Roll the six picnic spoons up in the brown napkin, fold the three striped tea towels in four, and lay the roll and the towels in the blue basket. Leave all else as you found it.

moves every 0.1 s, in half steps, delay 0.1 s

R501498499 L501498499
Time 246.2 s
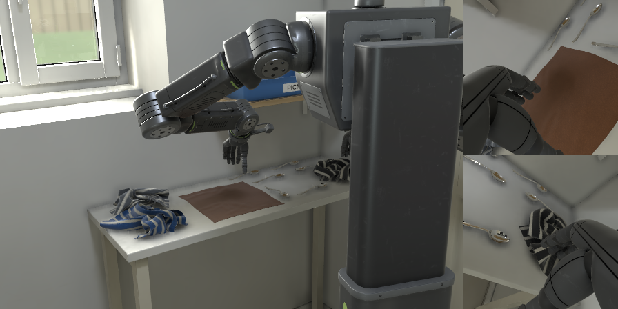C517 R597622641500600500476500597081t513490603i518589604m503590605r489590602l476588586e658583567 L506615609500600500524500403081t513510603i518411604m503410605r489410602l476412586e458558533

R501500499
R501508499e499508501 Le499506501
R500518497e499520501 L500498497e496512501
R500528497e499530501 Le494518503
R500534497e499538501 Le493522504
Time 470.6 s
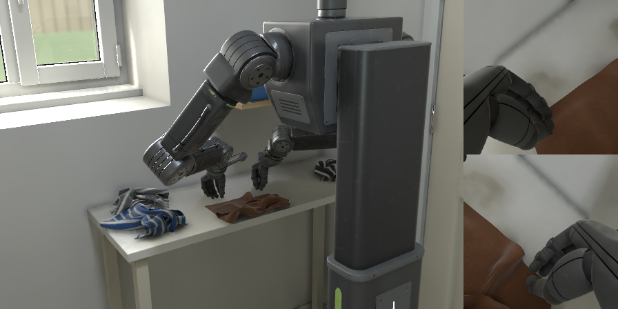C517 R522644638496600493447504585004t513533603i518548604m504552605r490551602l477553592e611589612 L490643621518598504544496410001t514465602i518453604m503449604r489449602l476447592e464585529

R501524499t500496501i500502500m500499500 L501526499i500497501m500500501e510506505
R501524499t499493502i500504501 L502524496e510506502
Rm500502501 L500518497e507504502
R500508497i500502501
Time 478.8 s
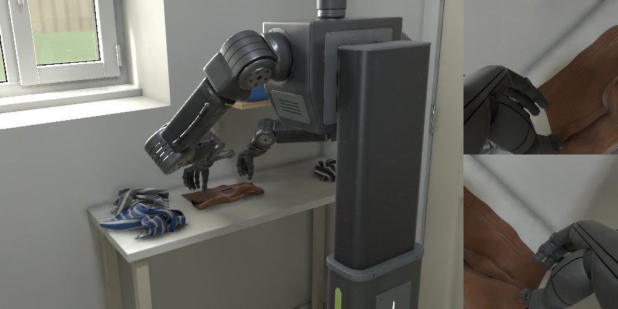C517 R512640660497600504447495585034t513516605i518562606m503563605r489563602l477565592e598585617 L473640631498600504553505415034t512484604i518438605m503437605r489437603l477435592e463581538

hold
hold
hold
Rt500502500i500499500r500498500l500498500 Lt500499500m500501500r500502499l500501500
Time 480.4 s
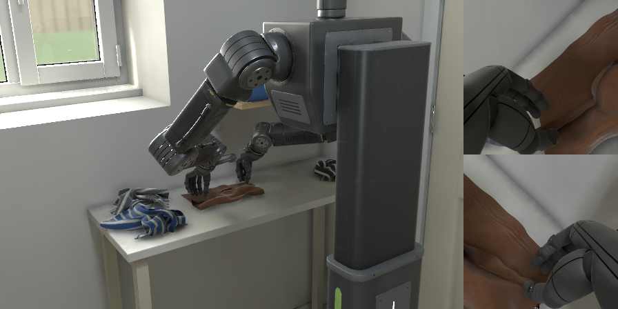C517 R510645661500600500448500585018t513526604i518555605m504557605r490556602l477558592e593585617 L475645631499600500553500415024t513478604i518441606m503441606r489442602l477440592e465582540

R500510500 L501510499
R501512499l500499500 L501512499
R500512497 L500512497
R500512497 L501512499
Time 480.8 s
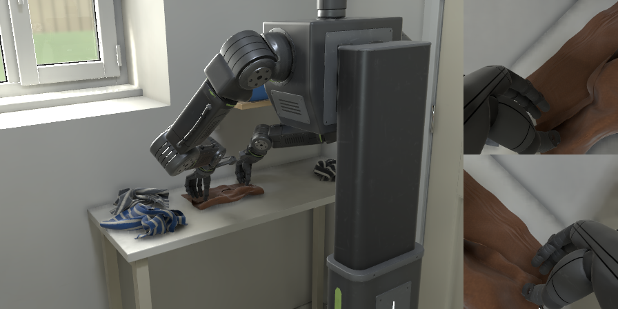C517 R510647661500600500447500585020t513523604i518556605m504555605r490556602l477558592e592586616 L475647631500600500552500415024t513479604i518442605m503442606r489442602l477440592e466582540

R501512499 L501512499
R501512499e493496504 L501512499
R501510499 L500510497
R501506499 L501506499
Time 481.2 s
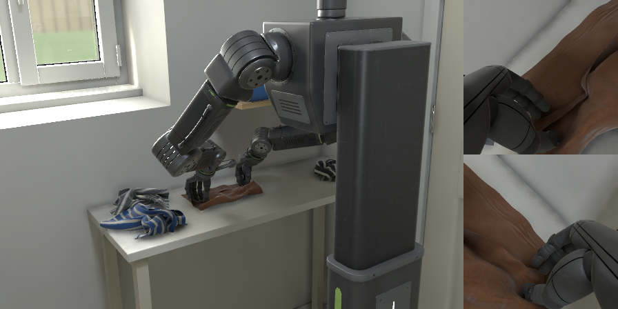C517 R509649661500600500447500585019t513524604i518556605m504555605r490556602l477558592e591586616 L475649631500600500552500415024t513479604i518442605m503442606r489442602l477440592e467583540

R501498499 L501498499
hold
Rt500497501
hold
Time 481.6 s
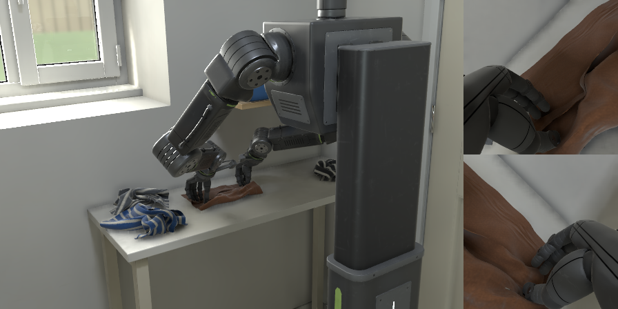C517 R510649661500600500447500585019t513524604i518556605m504555605r490556602l477558592e591585616 L475650631500600500552500415024t513479604i518442605m503442606r489442602l477440592e468583540

hold
hold
Rt500502500m500498500r500498500l500497500 Lt500498500i500503500m500503500r500503500l500503500
Rt500506500i500497501m500495500r500495500l500495500 Lt500495500i500505500m500506500r500505500l500505500
Rl500495500 Li500505500r500506500l500505500
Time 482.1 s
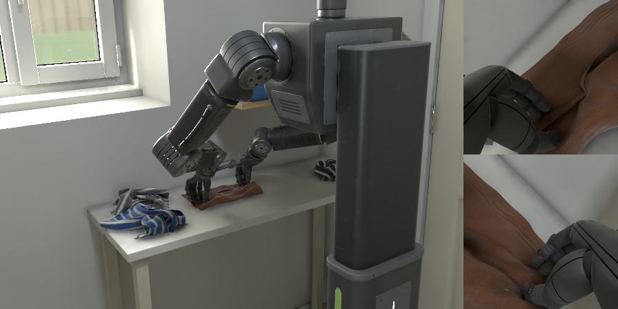C517 R510649661500600500448500585020t513523605i518556605m504555605r490556602l477557592e591585616 L475650631500600500552500415023t513479604i518443605m503443606r489442602l476441592e467583540

Rt500506500i500496500m500495500r500495500l500495500 Lt500496500i500506500m500506500r500506500l500506500
Rt500505500i500494500m500495500r500495500l500495500 Lt500496500i500506500m500506500r500506500l500506500
Rt500505500i500494500m500495500r500495500l500494500 Lt500496500i500506500m500506500r500506500l501506500
Rt500505500i500494500m500495500r500495500l500494500 Lt500496500i500506500m500506499r500506500l501506500
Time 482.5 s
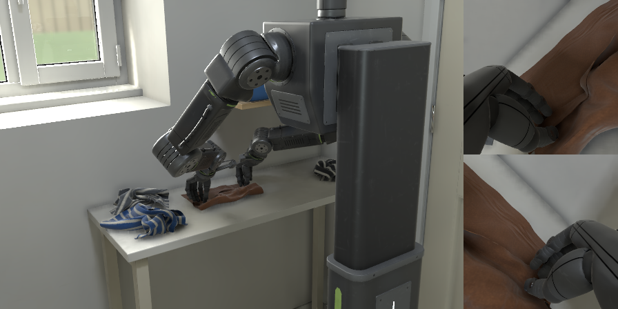C517 R510649661500600500448500585008t513530605i518551606m504549605r490550602l477550592e591585616 L475650631500600500552500415010t513473605i518450606m503450606r489450602l476448592e467583540

Rt500506500i500493500m500495500r500495500l500494500 Lt500495500i500506500m500507499r500506500l500506500
Rt500504499i500496499m500499499r500496500l500497500 Lt500495500i500506499m500506500r500506500l500506500
Rt501515494i499491496m500495498r500497500 Lt500495500i500507498m500505500r500506500l500506500
Rt502523489i498486494m500493497 Lt500495500m500504500r501505499l500505500
